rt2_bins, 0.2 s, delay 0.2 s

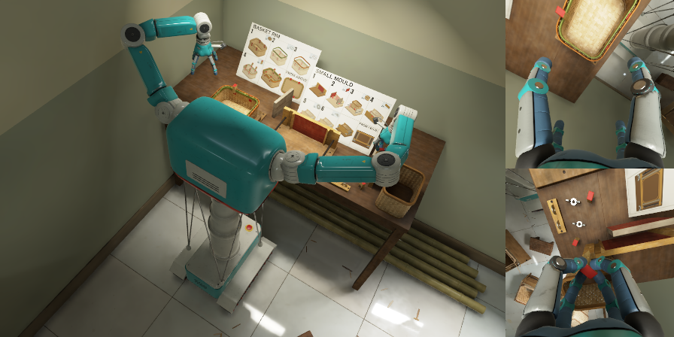R 440 -506 230, -1 10 -99, 55 -83 -9, 16, tips 0 -14 122, 9 0 122, 0 15 122, -13 0 123. L 348 361 314, 0 0 -100, -18 -98 0, 126, tips 0 73 123, 73 0 123, 0 -73 123, -73 0 123. Base. Camera -775 -550 1461, 53 28 -80, 54 -84 6

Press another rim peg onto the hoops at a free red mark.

0 128 128 128 128 128 128 254 128 128 128 128 128 128 128 128 128 128 128 128 128 128 128 128 128 128 0 128 128 128 128 128 128 128 128 128 128 128 128 116 128 127
